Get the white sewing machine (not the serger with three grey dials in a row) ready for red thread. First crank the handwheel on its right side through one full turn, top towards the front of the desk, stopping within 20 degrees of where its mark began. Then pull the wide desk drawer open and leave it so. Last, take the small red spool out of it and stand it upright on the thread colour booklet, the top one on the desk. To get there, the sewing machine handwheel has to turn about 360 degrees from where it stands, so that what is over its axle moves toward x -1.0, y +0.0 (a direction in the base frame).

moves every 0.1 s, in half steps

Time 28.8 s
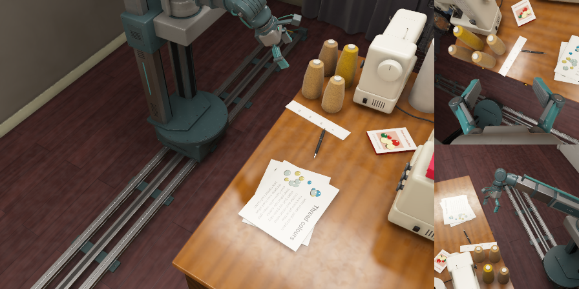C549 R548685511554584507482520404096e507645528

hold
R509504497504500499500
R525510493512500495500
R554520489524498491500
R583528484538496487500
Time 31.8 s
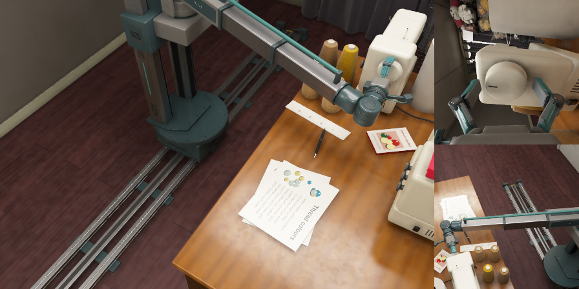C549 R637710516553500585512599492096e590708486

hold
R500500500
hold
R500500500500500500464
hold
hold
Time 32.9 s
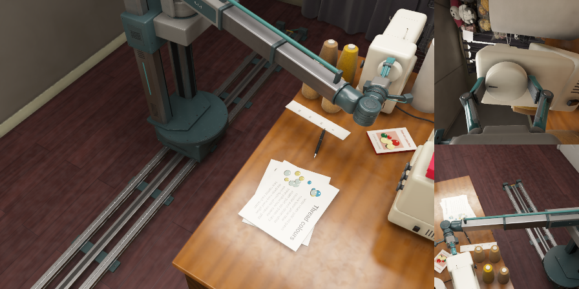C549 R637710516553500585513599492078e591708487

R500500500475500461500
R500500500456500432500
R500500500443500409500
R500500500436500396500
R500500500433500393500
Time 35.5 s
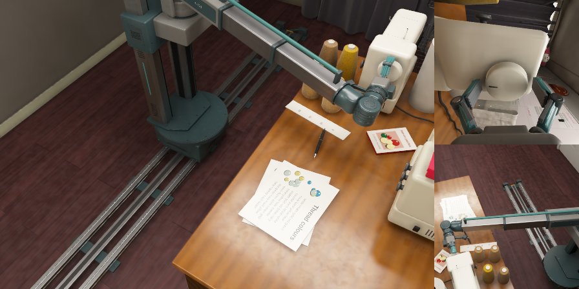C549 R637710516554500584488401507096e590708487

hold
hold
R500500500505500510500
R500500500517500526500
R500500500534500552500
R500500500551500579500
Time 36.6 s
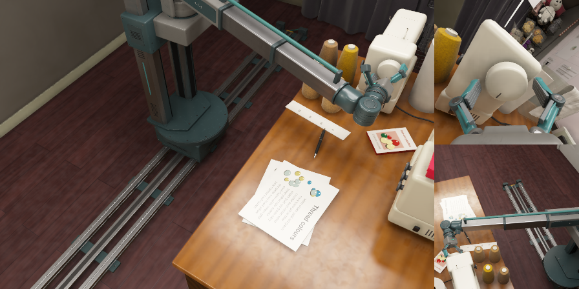C549 R637710516554500584568441457096e590708487

R500500500570500610500
R500500500569500609500
R500500500569500609500
R500500500569500607500
R500500500570500610500
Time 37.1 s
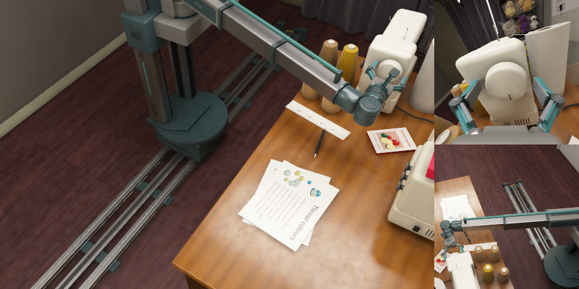C549 R637710516554500584579535450096e591708487

R500500500570500610500
R500500500570500610500
R499500502563500599500
R500500500552500581500
R500500500535500557500
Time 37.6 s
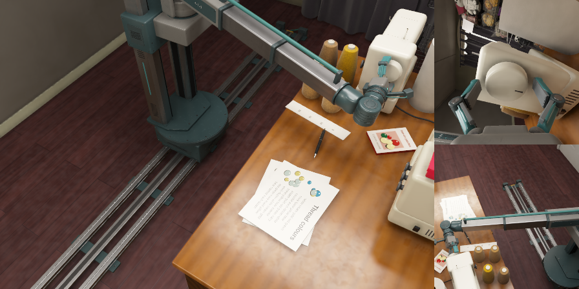C549 R637710516553500585525595484096e591708487

R500500500518500531500
hold
hold
hold
R500500500500500500464
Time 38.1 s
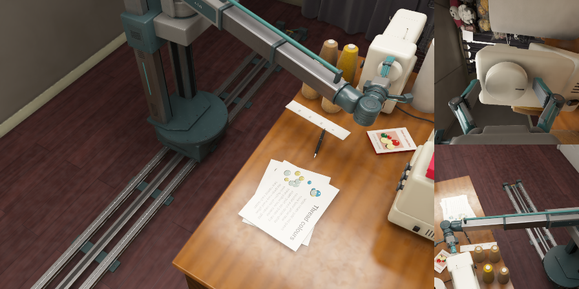C549 R637710516553500585512599492096e591708487

hold
hold
hold
hold
hold
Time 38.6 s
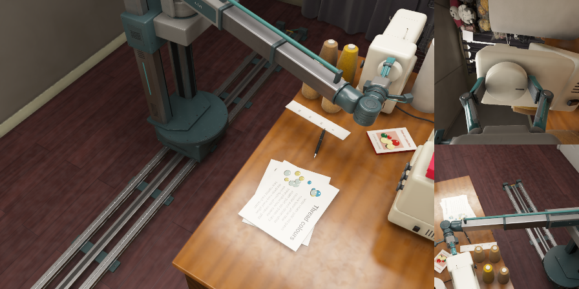C549 R637710516553500585512599492078e591708487

R500500500499500496500
R500500500489500480500
R500500500475500461500
R500500500458500433500
R500500500444500409500
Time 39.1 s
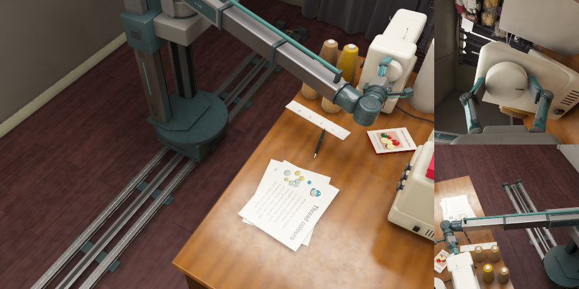C549 R637710516554500584538589476078e591708487

R500500500436500396500
R500500500433500391500
R500500500431500391500
R500500500431500391500
R500500500430500390500
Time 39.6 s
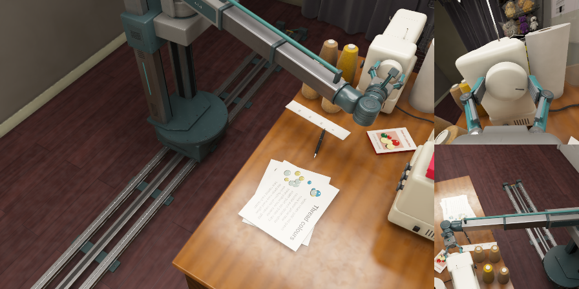C549 R637710516554500584583514447078e590708487

R500500500430500390500
R500500500430500390500
R500500500430500390500
R500500500430500390500
R500500500430500390500
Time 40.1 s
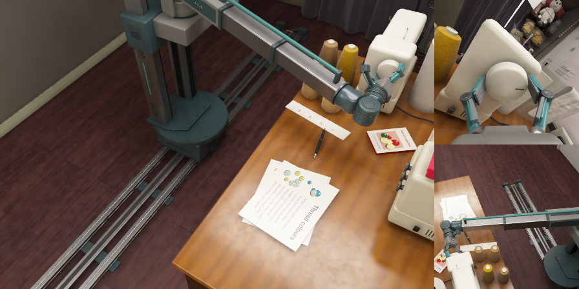C549 R637710516554500584556425464078e590708487

R500500500430500390500
R500500500433500393500
R500500500443500409500
R500500500455500429500
R500500500471500458500
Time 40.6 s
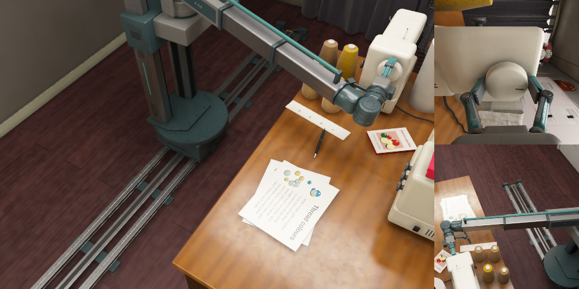C549 R637710516554500584493400504078e590708487

hold
hold
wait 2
R500500500500500500518
hold
hold
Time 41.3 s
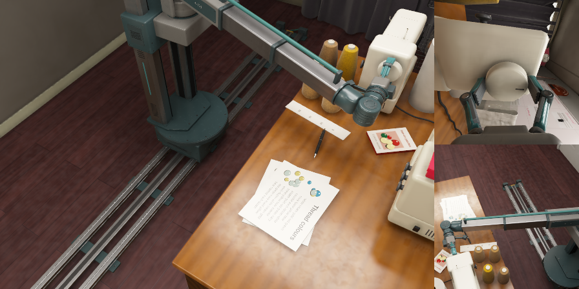C549 R637710516554500584487401507082e590708487

hold
hold
hold
R494500492
R484500476
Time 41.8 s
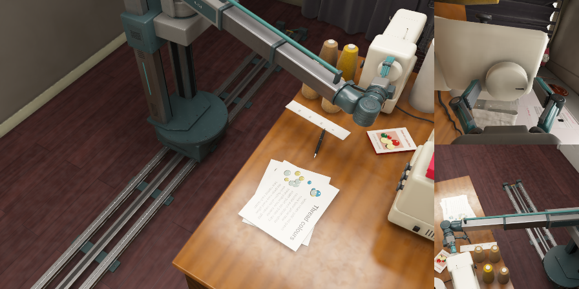C549 R637710515554500584488401507096e590708487

R464504455501502504500
R439508435503508511500
R408516425507518523500
R380524423515530538500
R361532427521540548500
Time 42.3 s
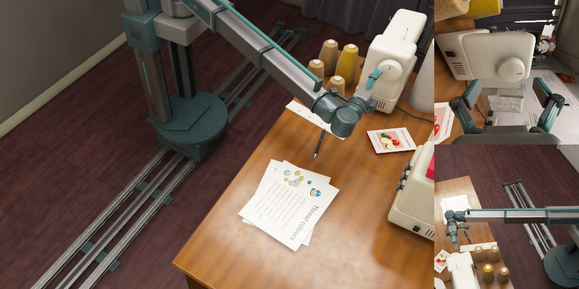C549 R619713501563504577504400502096e573708478

R352536429524546551500
R352538429526548550500
R353540427529548549500
R353540427532550546500
R352540424532552544500
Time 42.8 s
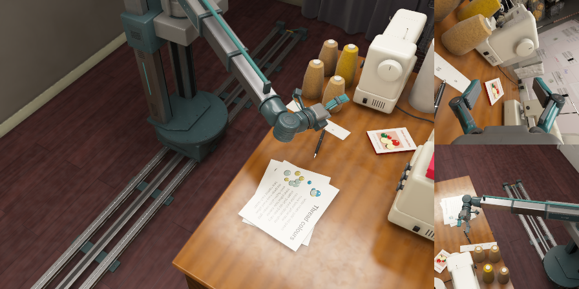C549 R587722485583518552536411473096e533709478

R352542424534554540500
R354542425536554539500
R354544425537554535500
R354544423538556533500
R354546423537556528500
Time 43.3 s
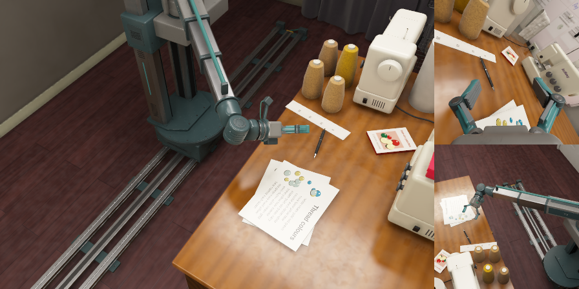C549 R554731468592532522538435435096e498710479

R354546423538556526500
R354548423539558523500
R355548421538558520500
R355548421538558518500
R355548419537558516500
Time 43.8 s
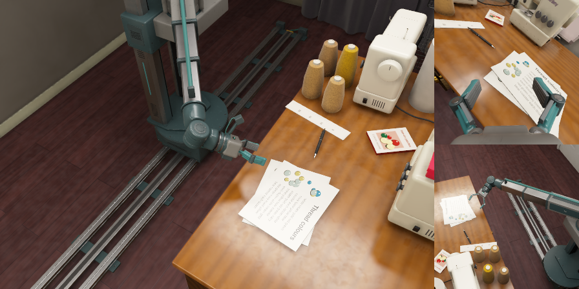C549 R522742451589544494512463408096e471713479

R355550419536560513500
R355550419534560511500
R357552422535560509500
R359552421534558506500
R368550425530554503500
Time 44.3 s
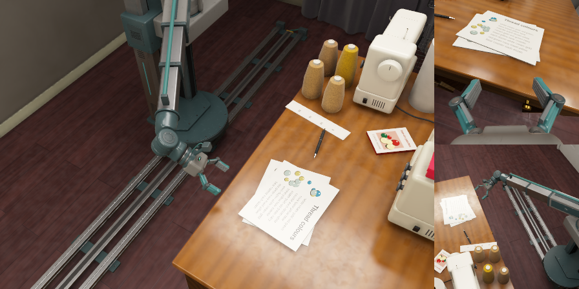C549 R491753433578555469471488405096e449717476

R381544432525550501500
R404536445520540502500
R427526458515530500500
R454518473510520501500
R475510486
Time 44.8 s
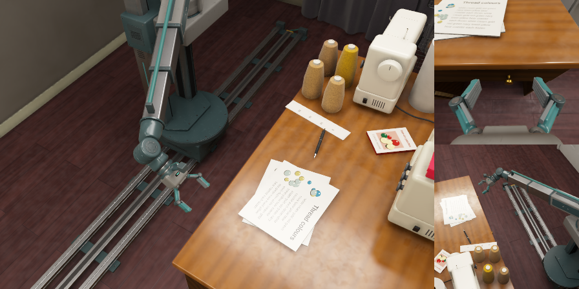C549 R473759423568560458448500415096e436721472

R489504495502506501500
hold
hold
hold
R503512499501500503460
R506528495505500506460
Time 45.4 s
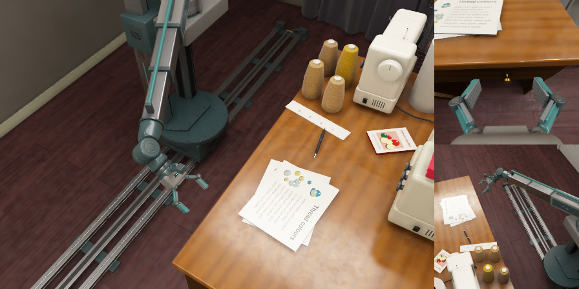C549 R472760423567560457446500416096e436721472

R511552491507500511460
R516570488508500515460
R521580486508500515500
R524580484508500513500
R521572486
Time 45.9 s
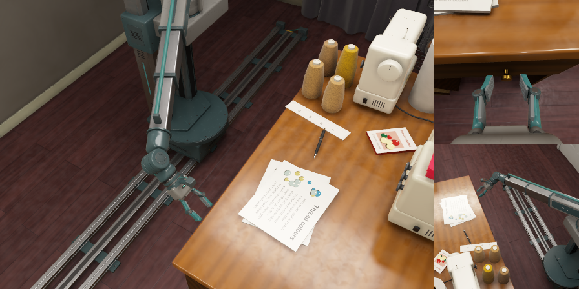C549 R476774420561569461446500416052e442730467

R519562487505500506500
R516548490
R513536492
R508522496
hold
